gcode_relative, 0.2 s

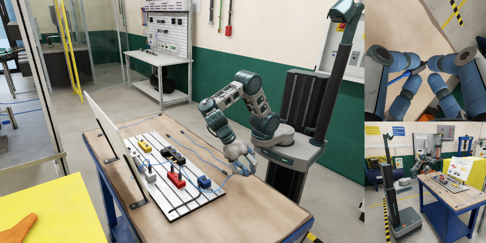R 509 82 101, -32 47 -82, 19 88 43, 22, tips 0 -22 156, 17 0 155, 0 18 155, -20 0 155. Base. Camera 1248 473 706, -61 -66 -43, -73 68 -1

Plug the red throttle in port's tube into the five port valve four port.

G91 G1 X29.7 Y-27.8 Z14.1 A0.5 B-1.4 C-14.2 S4.5
M100 (thumb) 0.0 2.0 -2.2
M100 (index) -4.1 0.0 -2.0
M100 (middle) 0.0 -4.0 -2.4
M100 (ring) 2.7 0.0 -1.4
